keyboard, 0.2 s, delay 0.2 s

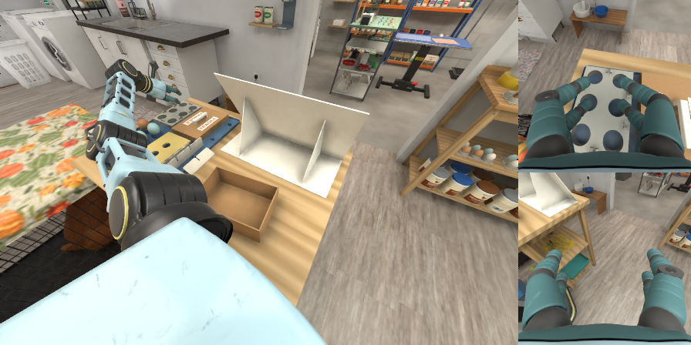R 510 314 -38, -9 49 87, 100 2 9, 112, tips 19 -66 131, 19 66 131, -19 66 131, -19 -66 131. L -378 351 750, 23 65 73, 94 3 -33, 37, tips 18 27 131, 19 -27 131, -19 -27 131, -19 27 131. Base. Head 52 49. Camera 452, 0 75 66, 100 0 0

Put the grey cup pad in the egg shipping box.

L> f25 w3 k1 e1 j2
